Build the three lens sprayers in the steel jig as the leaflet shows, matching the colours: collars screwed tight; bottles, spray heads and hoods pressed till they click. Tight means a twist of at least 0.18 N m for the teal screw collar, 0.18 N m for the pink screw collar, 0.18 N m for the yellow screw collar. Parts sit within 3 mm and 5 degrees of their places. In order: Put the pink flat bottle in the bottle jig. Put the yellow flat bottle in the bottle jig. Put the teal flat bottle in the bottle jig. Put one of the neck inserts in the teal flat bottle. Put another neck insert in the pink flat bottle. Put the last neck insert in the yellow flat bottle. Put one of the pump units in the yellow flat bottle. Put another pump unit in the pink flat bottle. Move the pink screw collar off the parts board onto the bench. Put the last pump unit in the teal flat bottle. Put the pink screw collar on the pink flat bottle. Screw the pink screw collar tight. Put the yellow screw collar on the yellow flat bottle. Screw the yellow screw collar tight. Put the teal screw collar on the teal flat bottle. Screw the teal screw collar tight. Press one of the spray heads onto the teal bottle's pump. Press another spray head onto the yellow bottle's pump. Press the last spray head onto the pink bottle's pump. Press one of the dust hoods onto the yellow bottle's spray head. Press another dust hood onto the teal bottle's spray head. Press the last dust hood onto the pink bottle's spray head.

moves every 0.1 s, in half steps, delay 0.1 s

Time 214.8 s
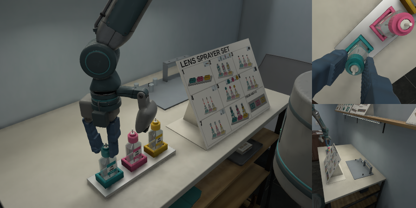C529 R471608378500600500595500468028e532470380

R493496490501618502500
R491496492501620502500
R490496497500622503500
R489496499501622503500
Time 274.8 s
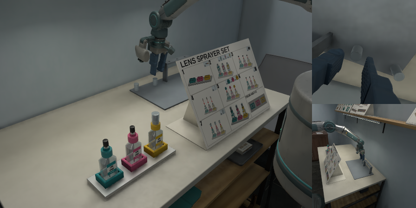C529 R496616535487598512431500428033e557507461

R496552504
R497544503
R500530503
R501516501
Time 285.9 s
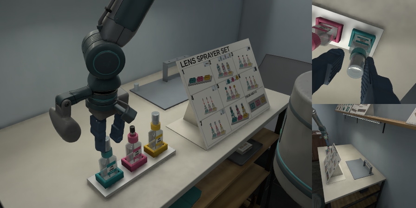C529 R466602378487598513430500428033e535465374

R503456503
R505440523
R508442551501500501500
R509468586
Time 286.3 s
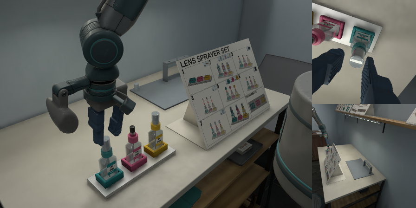C529 R465595379486598513430500428033e538461375

R510498613501500501500
R512518627
R514518629501500501500
R514516629
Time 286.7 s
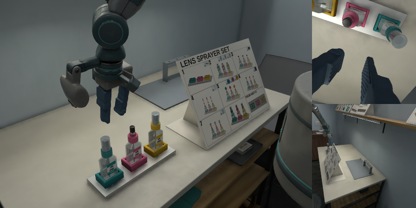C529 R467593399485598513430499428033e540459387

R514516629503500503500
R514518629
R515518628504500501500
R512516627
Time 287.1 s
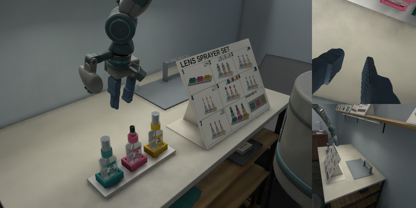C529 R469597425484598514431499428033e540462402

R512516627
R513516629503500503500
R513518629
R513518629
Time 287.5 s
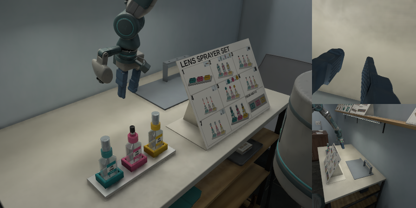C529 R471601451484598515431499428033e541468416

R513518629504502501500
R514516628
R513516626
R512516627503500503500
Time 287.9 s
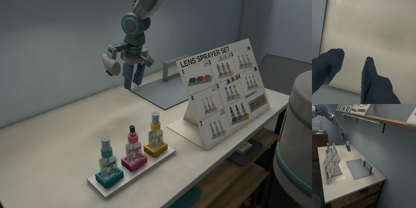C529 R473605478483597516431500428033e543477430

R512518627
R512518625
R511516615504500501500
R509512589
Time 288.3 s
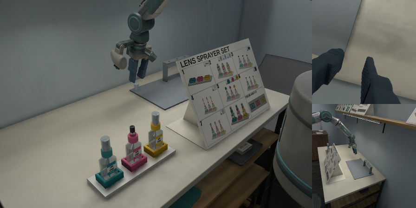C529 R475609503482597516431499428033e546490444

R506506561
R505502534
R504500518
hold
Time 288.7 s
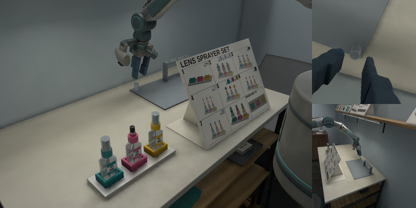C529 R476612518482597518431500428033e548500450

hold
hold
hold
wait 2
R501496496
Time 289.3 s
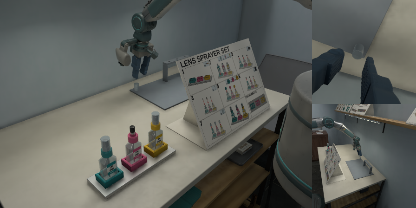C529 R476612519481597518431500428033e548501451

hold
hold
hold
R499516501
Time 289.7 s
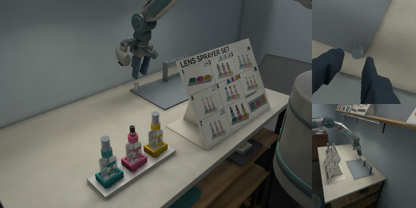C529 R476612519481597518431500428033e548500450

R494534506
R493552507
R490552510
R491552508
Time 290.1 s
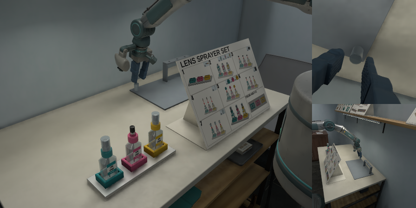C529 R474619520482597518431500428033e547508451

R493544507
R497530506
R501516504
hold
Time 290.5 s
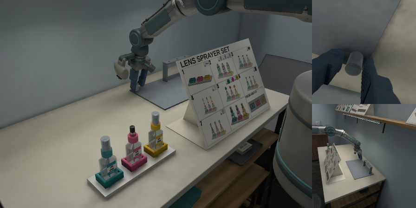C529 R473628522482597518431500428033e546520452

hold
hold
R503496497500500500480
hold
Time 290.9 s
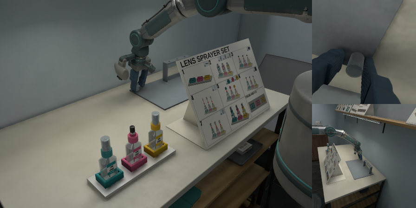C529 R473629522481597518431500428033e546522452

hold
hold
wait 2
R506476494
R510454487
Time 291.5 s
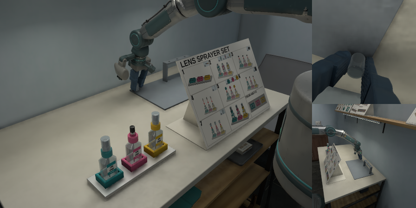C529 R473629522482597518431500428022e546522452

R515428475
R516422456
R511428422500500500500
R509446391
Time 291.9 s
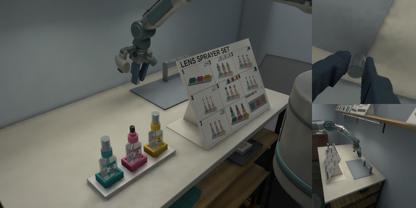C529 R475617518481596519431500428022e547504450

R508460370
R507466369
R508470367
R507474369
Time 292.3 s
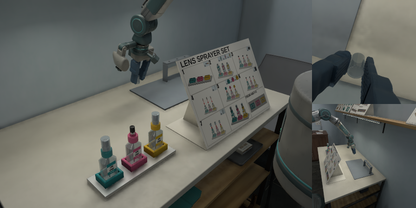C529 R477608494481596519431500428022e546482439

R508476367
R508476367
R508476367
R507476369
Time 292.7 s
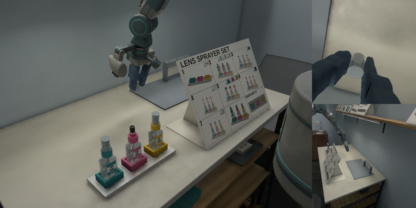C529 R478604468481596519431501428022e544469425

R507476369
R509476369
R509476369
R509478369
